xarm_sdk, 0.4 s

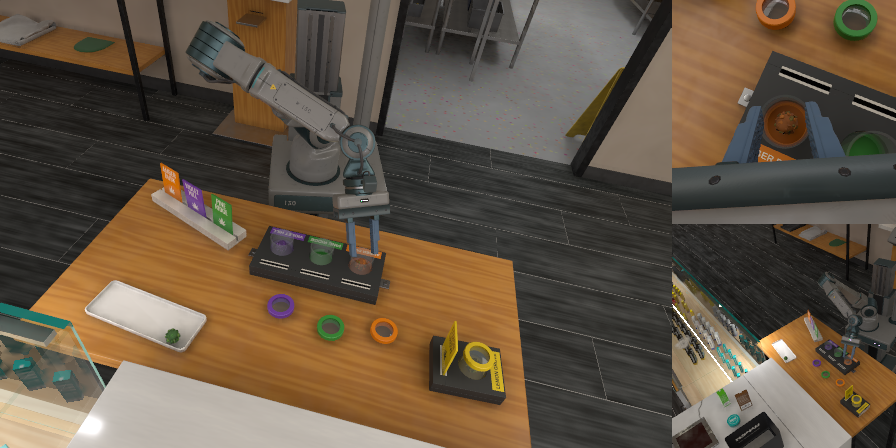R 515 91 80, 57 12 -81, 20 -98 0, 37. Camera 1151 -70 748, -72 11 -68, 5 99 10
arm.set_servo_cartesian([515.2, 91.1, 79.9, -179.8, -35.8, 11.2])
arm.set_gripper_position(289)

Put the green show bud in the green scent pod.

arm.set_servo_cartesian([533.7, 50.5, 103.5, -179.8, -35.9, 7.2])
